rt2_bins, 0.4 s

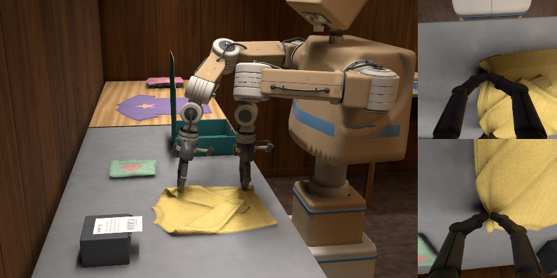R 477 -25 33, 18 11 -98, -2 99 10, 0, tips 0 -6 146, 0 11 147. L 276 -17 32, 0 -1 -100, -1 100 -1, 0, tips 0 9 146, 0 -6 147. Base. Camera 560 1295 628, -12 -94 -32, -99 13 0

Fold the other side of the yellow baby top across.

0 128 136 141 132 130 129 255 128 125 130 128 131 131 127 134 139 118 128 127 255 128 128 128 128 128 128 128 128 128
